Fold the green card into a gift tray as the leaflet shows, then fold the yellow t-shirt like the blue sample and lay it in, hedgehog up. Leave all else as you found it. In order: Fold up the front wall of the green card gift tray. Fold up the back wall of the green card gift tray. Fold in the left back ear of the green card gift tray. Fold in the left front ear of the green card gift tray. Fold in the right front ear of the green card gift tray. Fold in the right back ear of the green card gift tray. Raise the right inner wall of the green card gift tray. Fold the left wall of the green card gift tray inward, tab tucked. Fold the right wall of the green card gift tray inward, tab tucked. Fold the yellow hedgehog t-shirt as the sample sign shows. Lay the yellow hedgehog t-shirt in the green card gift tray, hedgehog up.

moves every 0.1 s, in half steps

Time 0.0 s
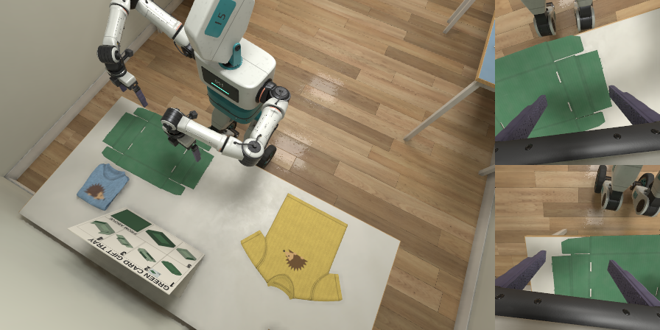C568 R375764436500600500580500440128e383691510 L441769371500600500580500440128e510720348

L500500500500500500496
L494504503504492500500e498496502
L487510506510478503491e504490500
L483514508512470503500e502494500
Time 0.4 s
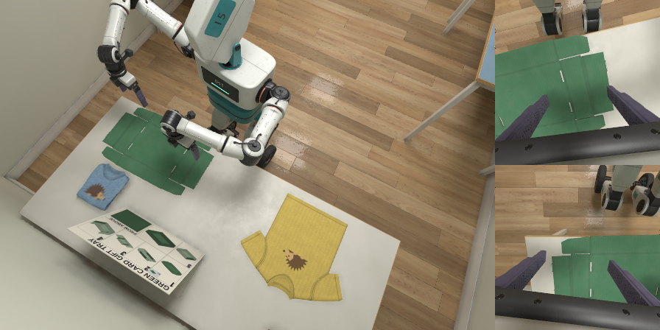C568 R375764436500600500580500440128e383691510 L439771371499600504586503449119e510719348

L481514508514470504494e500506498
L479516509514470504500
L479516509514468504496
L481514510514468504500
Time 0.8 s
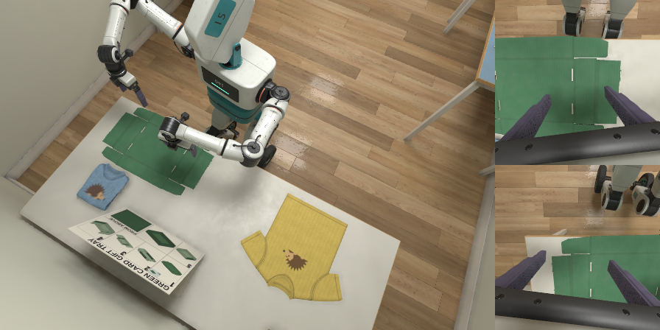C568 R375764436500600500580500440128e383691510 L434774374494599514595510472110e510721348

L479514509514470504495
L479514509514470504500
L479514509514470504496
L479514507514468504500
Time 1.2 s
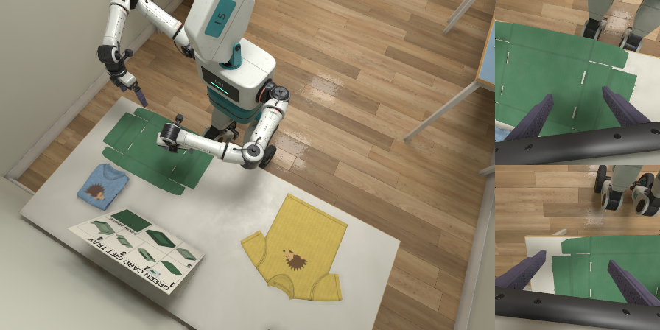C568 R375764436500600500580500440128e383691510 L429777376488597522599514496101e510725347

L479514507514468504495
L479514507514470504500
L479514507514470504496
L477514507514470504500
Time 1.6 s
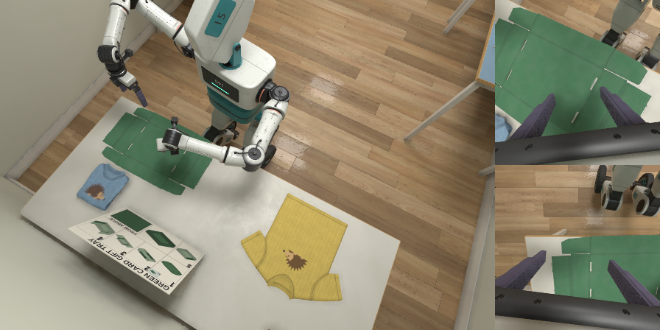C568 R375764436500600500580500440128e383691510 L425780377479594528597515521092e512729346

L477514507514470504495
L479514507514468504500
L479514507514468504496
L479514507514470504500
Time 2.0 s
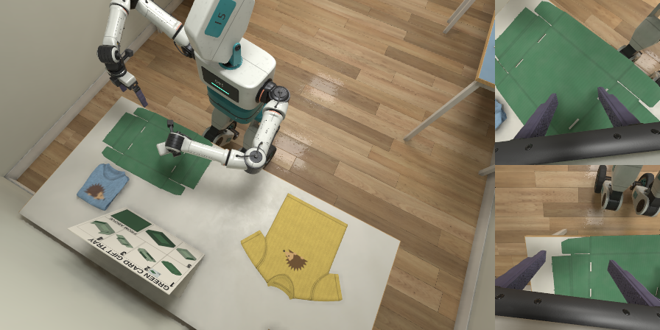C568 R375764436500600500580500440128e383691510 L420783379470590531588514545083e513733345

L477512505514470504495
L477514505514468504500
L479514505514468504496
L479512505514470504500
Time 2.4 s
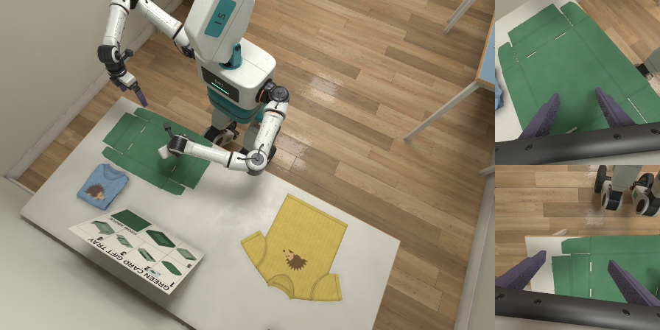C568 R375764436500600500580500440128e383691510 L415786380460586532575510566074e515736344

L477512505514470504495e508508497
L477514505514470504500e510506497
L477514503514468504496
L479512503514468504500
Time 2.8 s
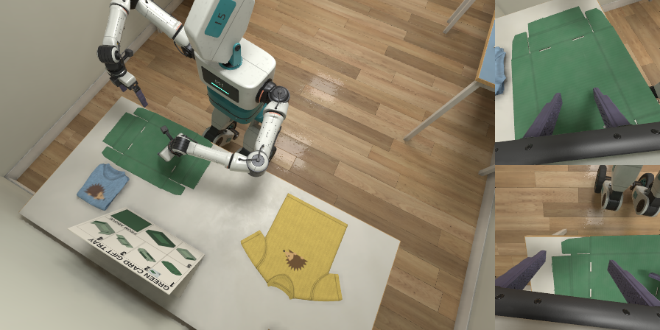C568 R375764436500600500580500440128e383691510 L410789381450581530557504582065e516738344

L479512505514470504500
L483516504510478503500
L492518501
L498518500
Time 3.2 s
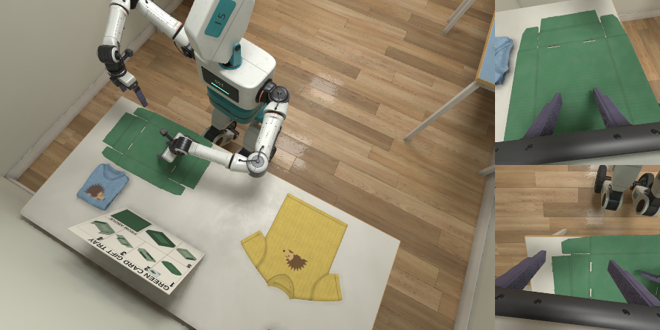C568 R375764436500600500580500440128e383691510 L407793382445579528546500589065e517740344

L500518500
L500518500
L500518500
L500514500
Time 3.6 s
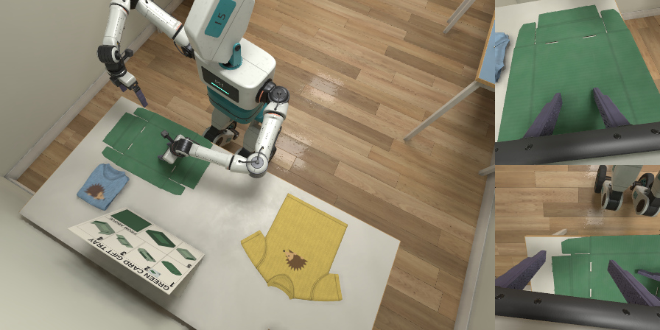C568 R375764436500600500580500440128e383691510 L407797382445579528546500589065e517742344

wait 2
L500506498
L502506500
L505506507
L508506513
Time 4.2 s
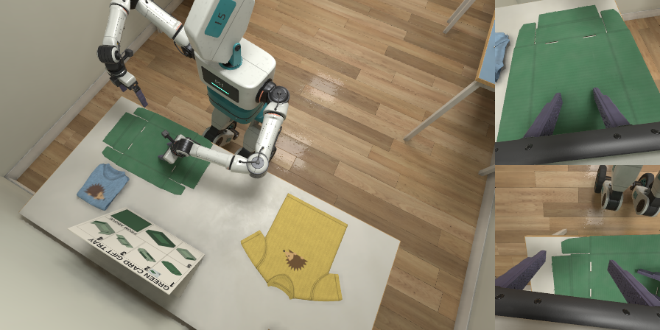C568 R375764436500600500580500440128e383691510 L408797382445578528546500589065e517743344

L510506519
L512506520
L512506520
L510506519
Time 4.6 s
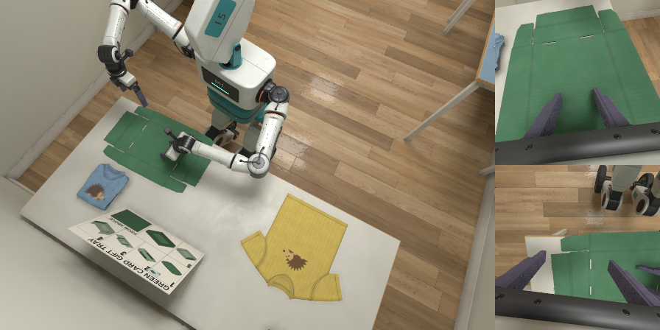C568 R375764436500600500580500440128e383691510 L410797386445578528545500589065e518742343

L506506513
hold
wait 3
R498500502500502500500
R495498507500506500500
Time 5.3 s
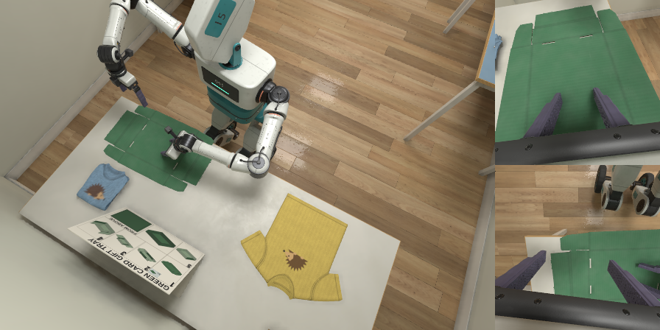C568 R375764436500600500580500440128e383692510 L410797387445578528546500589065e518742343

R490498513498510500500
R488498517498514500500
R485498520498520500500e505506525
R485498524496524500500e508508531
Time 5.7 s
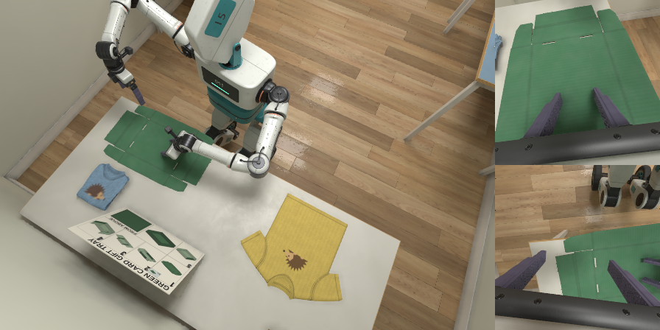C568 R372764439500600498573499431128e384693515 L410797387445578528546500589065e518742343

R482500528494526499500e507512537
R482502532494528499500e507518539
R484504532494530497500e507522539
R488508533495534495500e505528541
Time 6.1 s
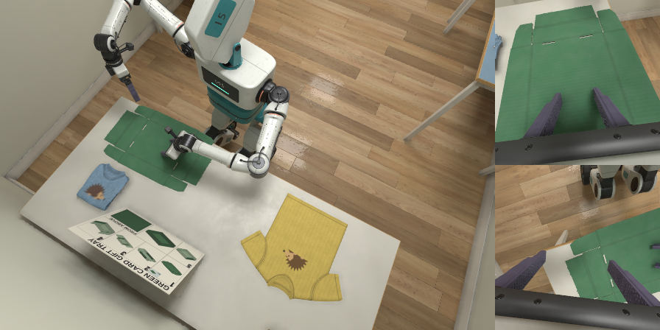C568 R369764446500600493556494418128e385697524 L410797387445578528546500589065e518742343

R490510531495536493500e503532541
R494514530493536491500e503536539
R497518524493536489500e503542539
R502522518493536489500e500548534
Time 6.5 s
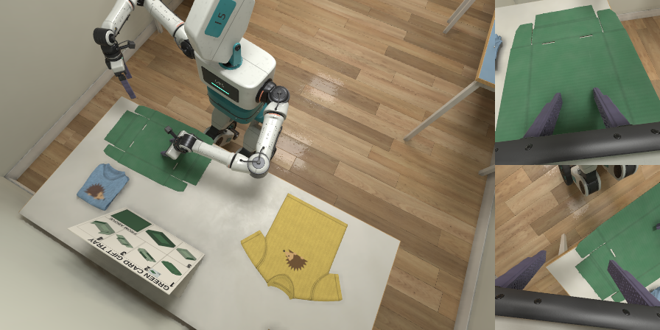C568 R367767452504599487531486406128e386706533 L410797387445579528546500589065e518742343

R508526513494534487500e498552530
R513528506494532485500e495554524
R519528496494530483500e490558515
R524528487494528483500e487560506
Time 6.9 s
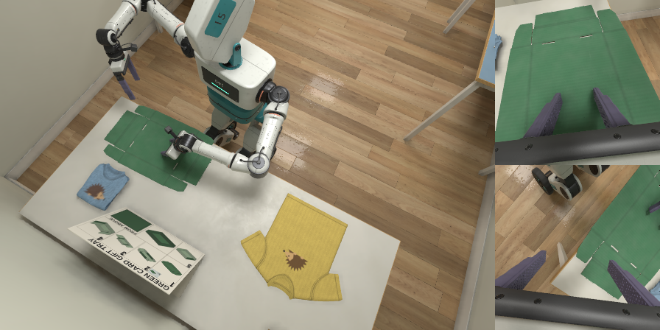C568 R370773453511597479504479402128e385718538 L410797387445579528546500589065e518742343

R527528479496526483500e484562500
R532524472498524484500e479560489
R536522466500520484500e476554481
R539518461500516486500e473548472
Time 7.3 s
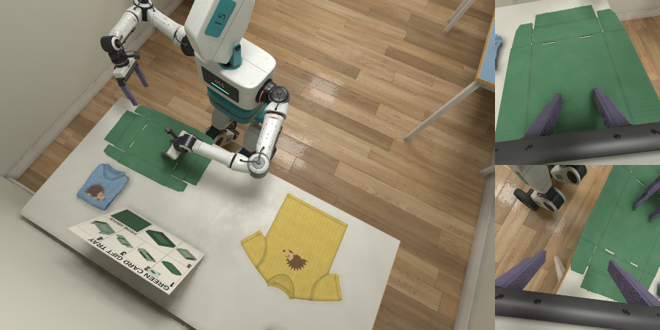C568 R377778447519595474484477404128e381731536 L410797387445579528546500589065e518742343

R542514457501514488500e474546466
R542510457503512490500
R542508457505510495500
R541504459504510497500e474526450
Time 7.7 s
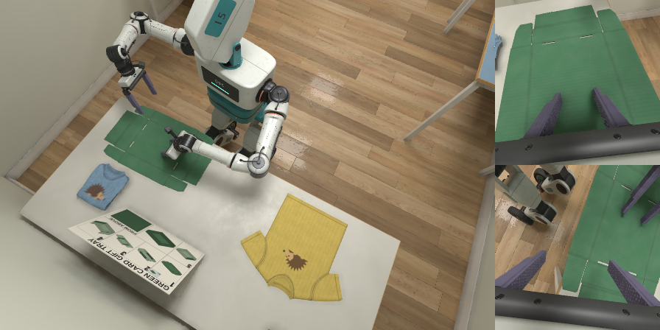C568 R386781438523594475473481406128e374743526 L410797387445579528546500589065e518742343

R539500463506510499500e481476461 Le500502498
R537496464506508503500e479470457
R534496466507508505500e478478451
R530498471507506507500e482482451
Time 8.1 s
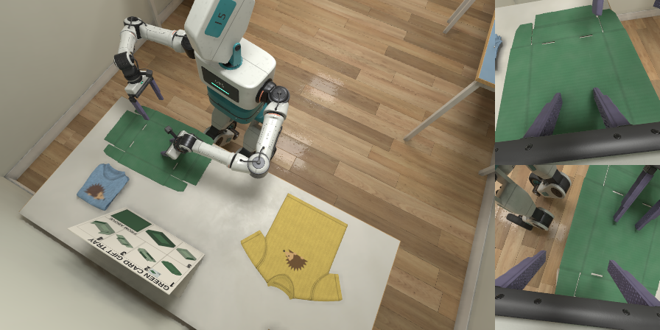C568 R394780430520596478467486407128e370739516 L410797387445579528546500589065e518742343

R525496479507506509500e485480456 Le500500500
R520496482507508511500e489474458 Le500504500
R514494486507508511500e493470461
R510494487506508513500e492474465
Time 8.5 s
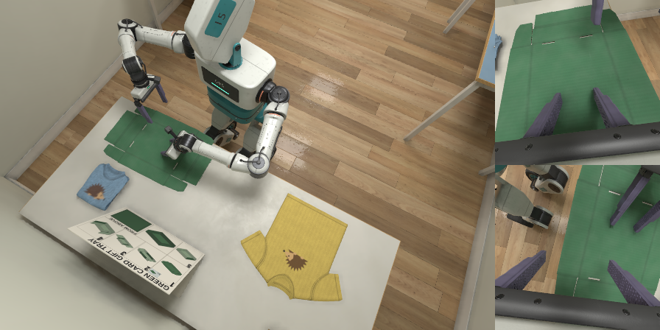C568 R399779426511598483463488408128e367733506 L410797387445579528546500589065e518742343

R507494491504508513500e496474469
R505496493504506513500e497472473
R503496494503506510500e501472478
R500496496503506510500
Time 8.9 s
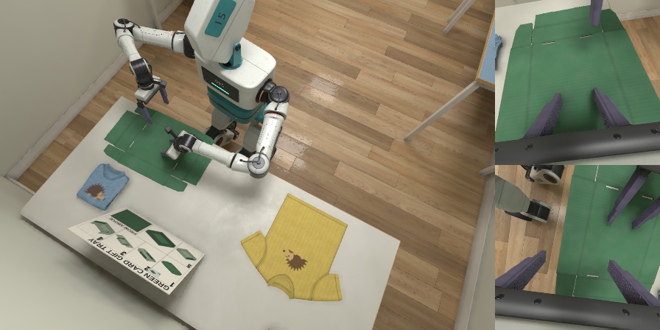C568 R400778424501599486459487410128e367727500 L410797387445579528546500589065e518742343

R498494498503506508500e502476484
R498496498501504506500
R498498498501504506500
hold
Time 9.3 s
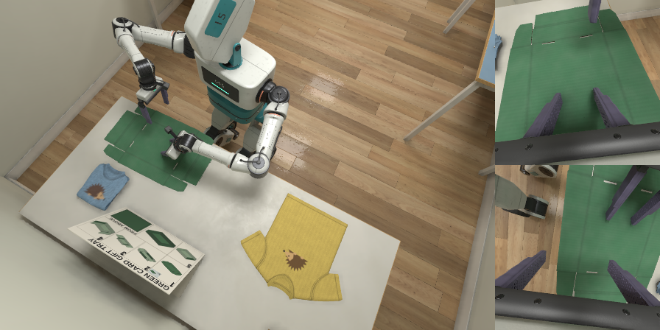C568 R400777424495599487456486411128e367724497 L410797387445579528546500589065e518742343

hold
R498504500
R495528493496500501500 L502508500
R494556487494500503500e497518510 L502510500
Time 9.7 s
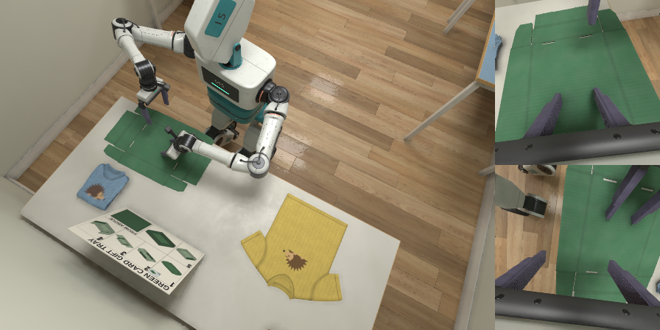C568 R399780423493599487456485411128e367725497 L410797387445578528546500589065e518742343

R494570485491500505500e497524508
R492566485491500505500e497524508
R495552491
R498536498
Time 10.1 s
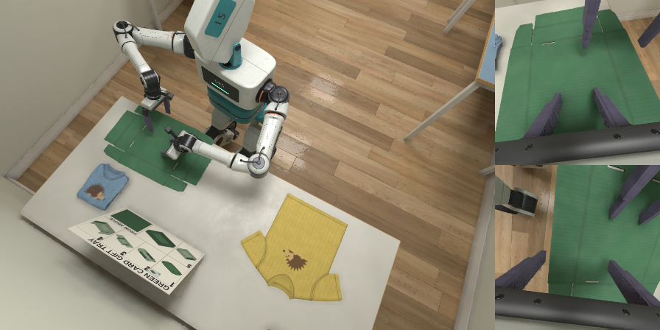C568 R398794421491598482457479412128e366729497 L410797387445578528546500589065e518742343

R500528500
R500526500
R500516500
hold
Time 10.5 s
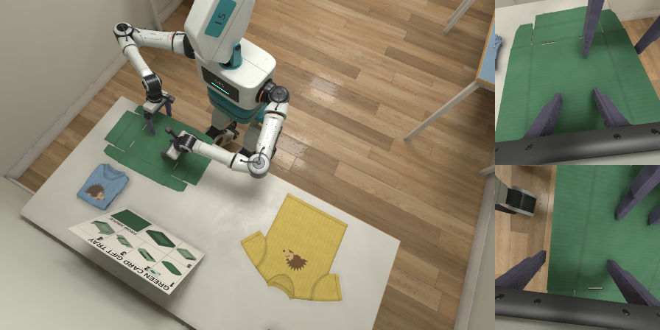C568 R398799421491598482457479412128e366732497 L410797387445578528546500589065e518742343

hold
R500500500500500500497
hold
hold
R498500500500500500509
